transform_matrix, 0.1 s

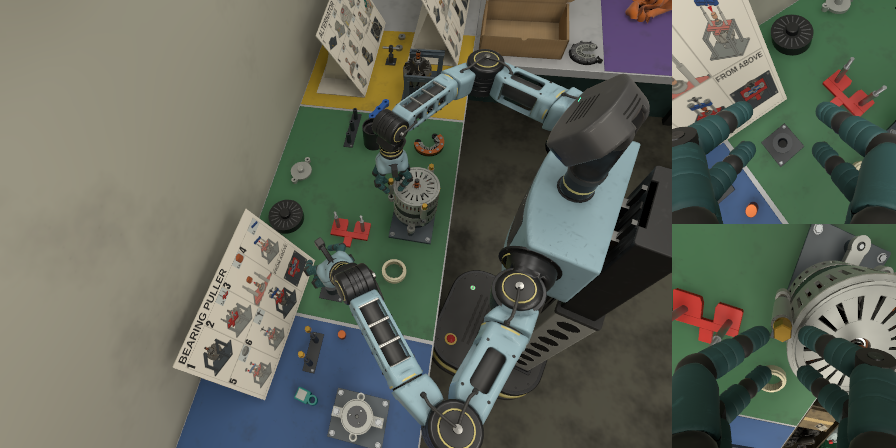R 458 -12 179, -5 7 -100, -81 -59 0, 21, tips 19 -18 131, 19 19 131, -19 19 131, -19 -19 131. L 494 299 236, 61 -28 -74, -42 -91 0, 47, tips 19 32 131, 19 -32 131, -19 -32 131, -19 32 131. Base. Camera 168 585 1198, 32 -36 -88, -87 -48 -12
right matrix: 0.583 -0.811 -0.053 0.458 -0.808 -0.585 0.065 -0.012 -0.084 0.005 -0.996 0.179; gripper: 0.021; thumb: 0.019 -0.018 0.131; index: 0.019 0.019 0.131; middle: -0.019 0.019 0.131; ring: -0.019 -0.019 0.131
left matrix: 0.673 -0.423 0.607 0.494 -0.313 -0.906 -0.284 0.299 0.671 0.001 -0.742 0.236; gripper: 0.047; thumb: 0.019 0.032 0.131; index: 0.019 -0.032 0.131; middle: -0.019 -0.032 0.131; ring: -0.019 0.032 0.131
base: 0.000 0.000 0.000

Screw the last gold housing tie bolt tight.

right matrix: 0.949 -0.304 -0.082 0.451 -0.303 -0.953 0.020 -0.021 -0.085 0.006 -0.996 0.179; thumb: 0.018 -0.019 0.131; index: 0.019 0.018 0.131; middle: -0.019 0.018 0.131
left matrix: 0.672 -0.423 0.607 0.494 -0.313 -0.906 -0.284 0.299 0.671 0.001 -0.742 0.236; thumb: 0.019 0.032 0.132
